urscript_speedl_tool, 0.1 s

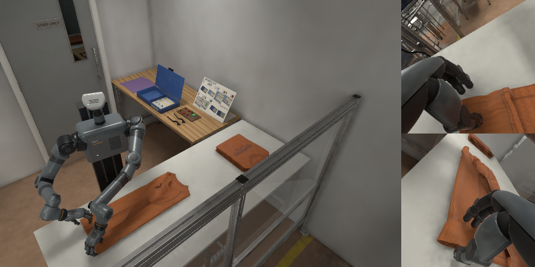R -654 1358 928, 14 99 8, 88 -16 45, 47, tips 17 15 124, 26 79 124, 6 79 125, -15 78 121. L -532 1362 772, 2 100 5, 51 -6 86, 46, tips 17 -15 123, 26 -78 125, 6 -78 125, -15 -79 121. Base. Camera 2195, 1 60 80, 100 -2 0

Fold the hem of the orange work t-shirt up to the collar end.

speedl(in_tool([-0.007, -0.005, 0.008, 0.00, 0.00, 0.00]), a=5) # right
rq_move(131) # right
set_thumb([0.000, 0.000, 0.000]) # right
set_index([0.000, 0.000, 0.000]) # right
set_middle([0.000, 0.000, 0.000]) # right
set_ring([0.000, 0.000, 0.000]) # right
speedl(in_tool([-0.002, -0.003, 0.012, 0.00, 0.00, 0.00]), a=5) # left
rq_move(132) # left
set_thumb([0.000, 0.000, 0.000]) # left
set_index([0.000, 0.000, 0.000]) # left
set_middle([0.000, 0.000, 0.000]) # left
set_ring([0.000, 0.000, 0.000]) # left
set_base([0.000, 0.000, 0.00])
